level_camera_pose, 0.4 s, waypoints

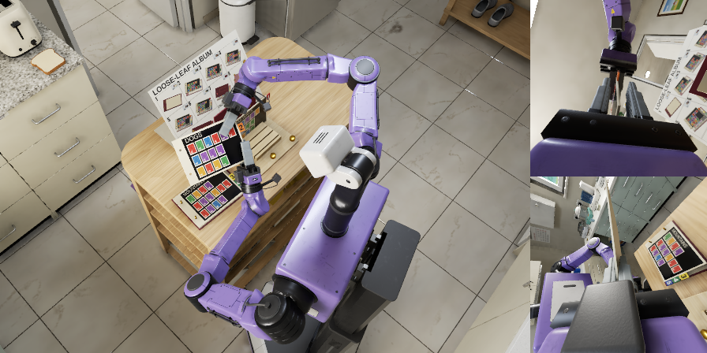R -91 1149 818, -43 44 -79, -34 73 60, 7. L -29 1195 801, -20 -67 71, -34 73 59, 30. Base. Camera 1453, 3 87 50, 100 -3 0
R477787455457544421466573560007 L493799450480433571466573559030 B500500500

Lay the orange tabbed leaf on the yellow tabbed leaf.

R477787455457544421466573560000 L492798451480433571467573560030
